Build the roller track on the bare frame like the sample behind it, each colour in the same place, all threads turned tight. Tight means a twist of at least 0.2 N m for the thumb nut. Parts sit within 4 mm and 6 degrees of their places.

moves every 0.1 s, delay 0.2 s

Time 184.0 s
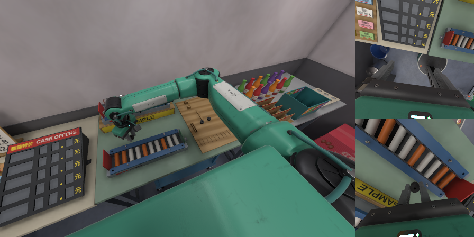C550 R433638330500600500471500404024e521570352 L374580261501600499593500537110e348534173 E478550

R489514492500491501500
R497514497
R501508499
hold
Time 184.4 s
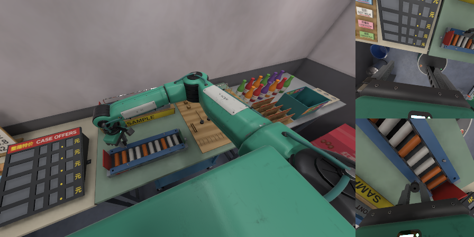C550 R426643325500600500488500401024e516573350 L374580262501600499593500537110e348534173 E478550

R501499499
hold
hold
R502501500500500499500
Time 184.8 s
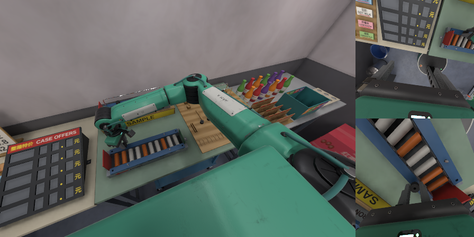C550 R426645325499600500488500401024e515574349 L374580261501600499593500537110e348534173 E478550

R502503500500501498500
R501505499
R501505499
R502505499
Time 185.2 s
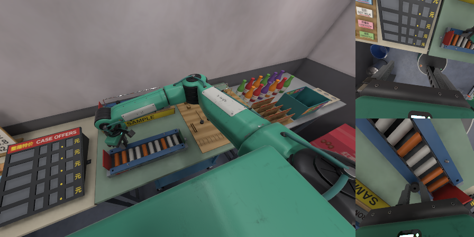C550 R426646325501600500487500401024e514574349 L374580262501600499593500537110e348534173 E478550

R502507500
hold
R501500499
hold
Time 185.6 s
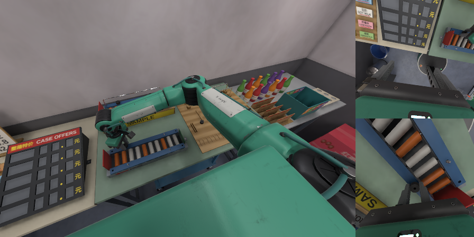C550 R426648325501600500487500401024e514575349 L374580262501600499593500537110e348534173 E478550

hold
R501500499500522500500
R501500499500545500500
R501500499501555500500
R501500500501555500500
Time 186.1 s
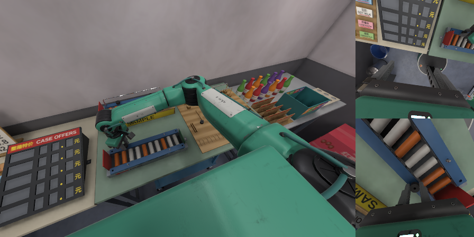C550 R426648325501600500467500406024e514577349 L374580262501600499593500537110e348534173 E478550

R501500500501556500500
R501500500501556500500
R501500500501556500500
R501500500502556499500
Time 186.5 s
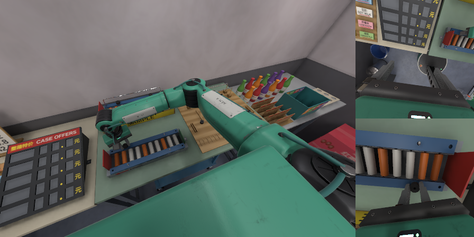C550 R426648325501600499409500458024e515579348 L374580262501600499593500537110e348534173 E478550

R502500500502556499500
R502500500501556499500
R502500500501556499500
R502500500501556499500
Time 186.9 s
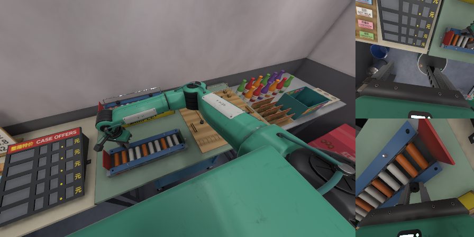C550 R426648325500600500407501536024e516583348 L374580262501600499593500537110e348534173 E478550

R502500500501556499500e501513496
R502500499501555500500
R502500499501555500500
R502500499500556500500
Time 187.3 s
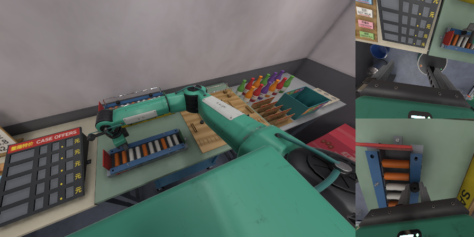C550 R426648325501600500461500592024e517587347 L374580262501600499593500537110e348534173 E478550

R502500499501556500500
R502500499501556499500
R502500499501556500500
R502500499501556500500
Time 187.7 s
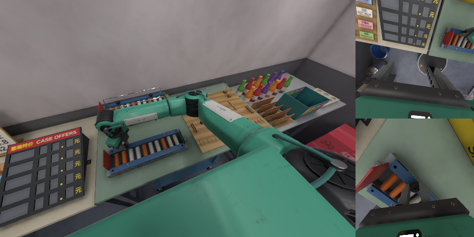C550 R426648325501600500548500588024e517592345 L374580261501600499593500537110e348534173 E478550

R502500499501556500500e499518492
R502500498501556499500
R502500498501555499500
R501500498500555499500
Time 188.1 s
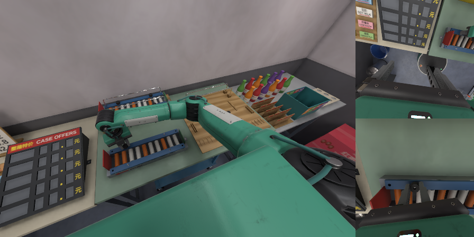C550 R426648325500600500593500535024e518599342 L374580261501600499593500537110e348534173 E478550

R501500498500556500500
R501499498501556500500
R501499498501556499500
R501499498500552500500
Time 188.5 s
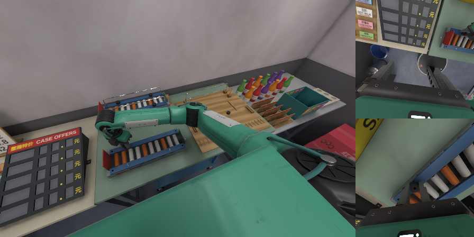C550 R426648325500600500591500458024e517605339 L374580261501600499593500537110e348534173 E478550

R501499499500533500500
R501499499500509500510
R501499499499480500508
R501499499499456500500
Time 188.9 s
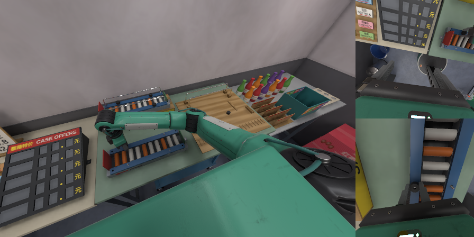C550 R426648325501600500553500415024e517609336 L374580262501600499593500537110e348534173 E478550

R501499500499445500500
R502499500499443500500e499485508
R502499500499443500500
R501499500499442501500
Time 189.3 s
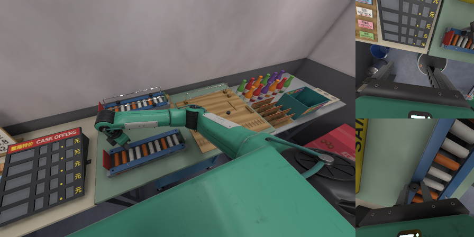C550 R426649325501600500592499461032e517603340 L374580262501600499593500537110e348534173 E478550

R501499499499442501500
R501499499499443501500
R501499499500443500500
R501499500500442500500
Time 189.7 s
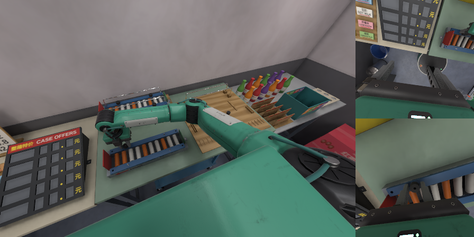C550 R426649325501600500586499551032e517596343 L374580262501600499593500537110e348534173 E478550

R501498500499442500500
R502499500499443500500
R501499499499443501500
R501499499499443501500
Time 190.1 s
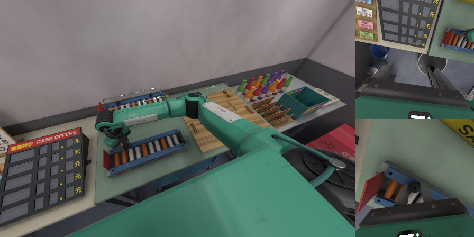C550 R426649325501600500529500596032e517590346 L374580262501600499593500537110e348534173 E478550

R501499499499443500500
R501499500499443500500
R501499500499442500500e498493501
R502499500499442500500
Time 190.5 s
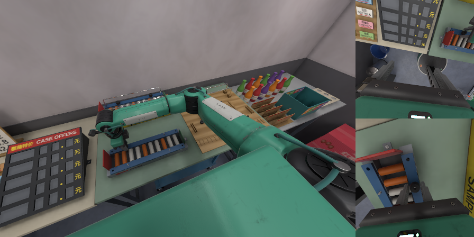C550 R426649325501600500441501581032e516585347 L374580262501600499593500537110e348534173 E478550

R502499499499443500500
R501499499499443501500
R501499499499442501500
R501499500499442500500
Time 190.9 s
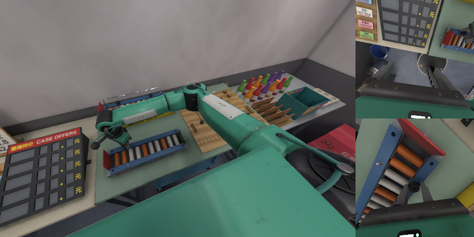C550 R426649325501600500402501520032e515581348 L374581262501600499593500537110e348534173 E478550

R501498500500443500500
R501499499500443500500
R501499499499443500500
R501499500499446500500
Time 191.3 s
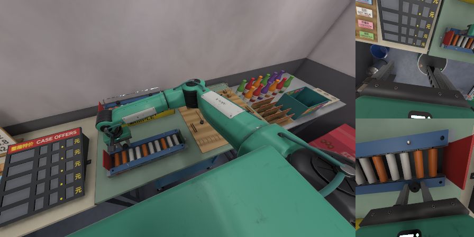C550 R426649325501600500419501441032e514577348 L374581262501600499593500537110e348534173 E478550

R502499500499465500500
hold
hold
hold
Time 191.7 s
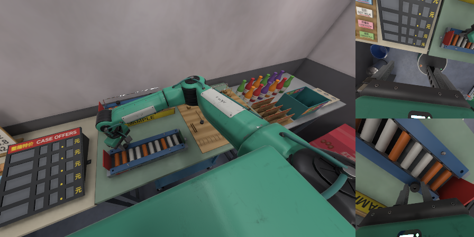C550 R426649325501600499469500405032e514576349 L374581262501600499593500537110e348534173 E478550

R501499500501523500483
R501499500501546500500
R501499499501557500500
R501499500501557500500e501511498
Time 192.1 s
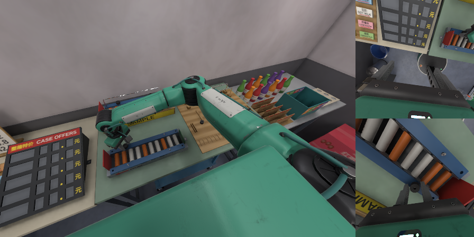C550 R426649325501600500449501414024e514576348 L374581262501600499593500537110e348534173 E478550

R501499500501558500500
R501499500501558500500
R501499499501558500500
R501499499501557500500
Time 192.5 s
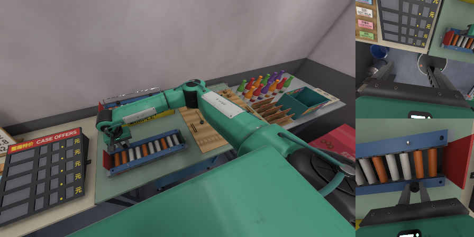C550 R426649325501600499402501480024e515581348 L374581262501600499593500537110e348534173 E478550

R501499499501557499500
R501499499501557499500
R501499499501558500500
R501499499501558500500
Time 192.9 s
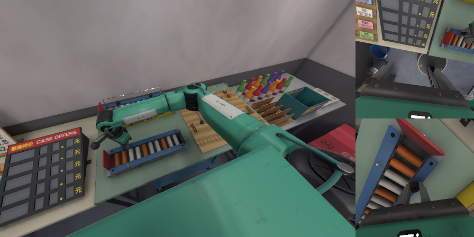C550 R426649325501600500419501559024e516584347 L374581262501600499593500537110e348534173 E478550

R501499499501558500500e501515496
R501499499501557500500 Le501497500
R501499499501557500500
R501499499501558500500
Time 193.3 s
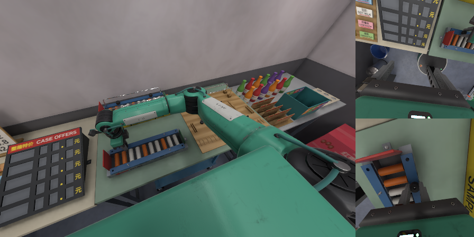C550 R426649325501600500490500600023e516589346 L374580262501600499593499537110e348534173 E478550

R501499499501558500500
R501499499501557500500
R501499499502557500500
R501499499502557499500
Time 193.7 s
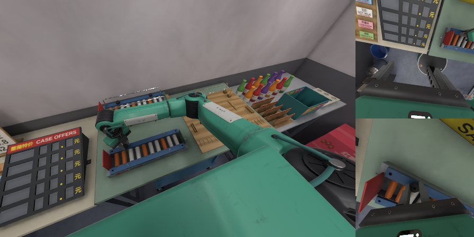C550 R426649325501600499567500574023e517595344 L374580261501600499593500537110e348533172 E478550

R501499499501557499500
R501499499500558499500e498518490
R501499499501558499500
R501499499501557499500
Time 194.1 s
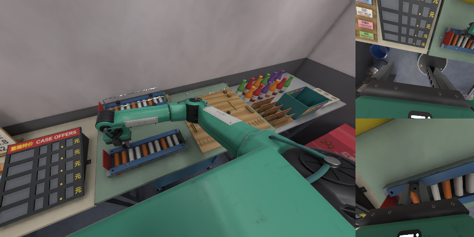C550 R426649325500600500600500501023e518601341 L374580261501600499593500537110e348533173 E478550

R501499499500557500500
R501499499500554500500
R501499499500534500500
R501499499500509500510
